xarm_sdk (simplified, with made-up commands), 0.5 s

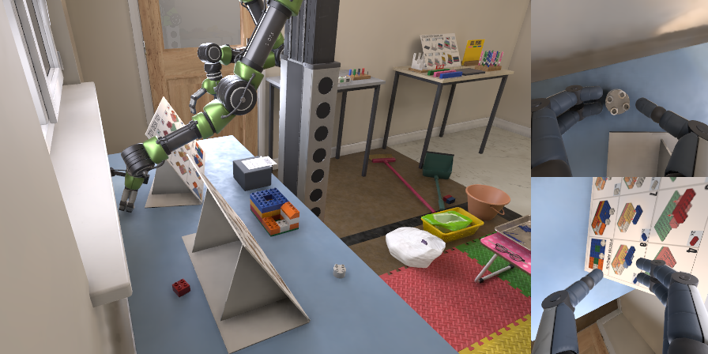R 270 -173 206, 53 10 -84, 85 -2 53, 46, tips 0 -32 146, 12 31 147, -12 32 147. L 614 93 14, 32 -19 -93, -32 -94 8, 40, tips 0 29 129, 12 -29 130, -12 -29 131. Base. Camera 629 1199 660, -38 -80 -47, -91 42 1
right.set_servo_cartesian([270.4, -173.0, 206.2, 147.5, -5.6, 92.3])
right.set_gripper_position(311)
right.move_thumb(0.0, -31.8, 145.6)
right.move_index(11.5, 31.1, 146.9)
right.move_middle(-11.5, 31.6, 146.9)
left.set_servo_cartesian([613.5, 92.9, 14.2, 175.2, -21.3, -17.2])
left.set_gripper_position(273)
left.move_thumb(0.0, 29.0, 129.1)
left.move_index(11.5, -28.6, 130.4)
left.move_middle(-11.5, -28.6, 130.5)
base.move(0.0, 0.0, 0.0)

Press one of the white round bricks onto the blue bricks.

right.set_servo_cartesian([269.6, -172.6, 206.4, 147.4, -5.6, 92.4])
right.move_thumb(0.0, -32.0, 145.6)
right.move_index(11.5, 31.6, 146.9)
right.move_middle(-11.5, 31.3, 146.9)
left.set_servo_cartesian([613.4, 93.6, 6.2, 175.2, -21.4, -16.9])
left.set_gripper_position(229)
left.move_thumb(0.0, 24.4, 129.0)
left.move_index(11.5, -23.4, 130.3)
left.move_middle(-11.5, -23.1, 130.1)
base.move(0.0, 0.1, 0.0)
